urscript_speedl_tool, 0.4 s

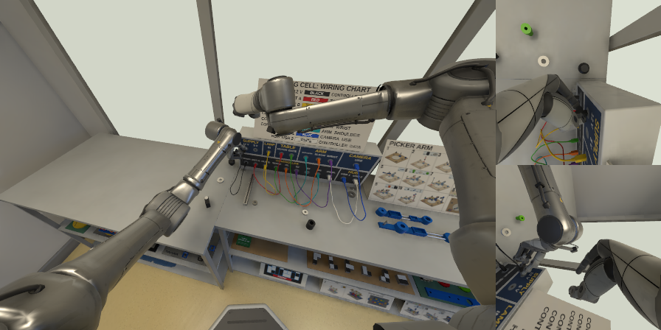R 1 308 596, 14 65 74, -98 -2 20, 16, tips 15 28 134, 16 73 136, 7 47 80, -11 44 71. L -17 537 668, 78 42 46, 46 -89 2, 0, tips 17 -41 134, 17 -61 135, 7 -47 72, -11 -45 63. Base. Camera 1501, 0 69 72, 100 0 0

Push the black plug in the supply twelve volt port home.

speedl(in_tool([0.000, 0.000, 0.002, 0.00, 0.00, 0.00]), a=5) # right
rq_move(215) # right
set_thumb([0.000, 0.000, 0.000]) # right
set_index([0.000, 0.000, 0.000]) # right
set_middle([0.000, 0.000, 0.000]) # right
set_ring([0.000, 0.000, 0.000]) # right
speedl(in_tool([0.006, 0.003, 0.003, 0.09, -0.01, -0.10]), a=5) # left
rq_move(254) # left
set_thumb([0.000, 0.000, 0.000]) # left
set_index([0.000, 0.000, 0.000]) # left
set_middle([0.000, -0.003, -0.009]) # left
set_ring([0.000, -0.001, -0.005]) # left
set_base([0.000, 0.000, 0.000])
